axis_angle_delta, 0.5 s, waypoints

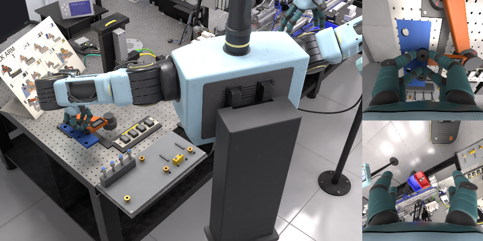R 290 -347 496, 0 0 -100, 0 100 0, 112, tips 19 -66 131, 19 66 131, -19 66 131, -19 -66 131. L 473 421 115, 0 0 -100, 53 -85 0, 18, tips 19 17 131, 19 -17 131, -19 -6 128, -19 6 128. Base. Camera -758 396 1180, 71 -22 -67, -30 -95 0

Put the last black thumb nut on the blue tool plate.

right position: 0.0 0.0 0.0; rotation: 0.98 0.08 -0.16 0.1
left position: 0.2 2.2 0.0; rotation: 0.00 0.00 -1.00 74.1; gripper: 0.3; thumb: 0.0 -1.1 -0.4; index: 0.0 1.9 -0.8; middle: 0.0 0.6 -0.3; ring: 0.0 -0.6 -0.3
base: 0.0 0.0 0.0
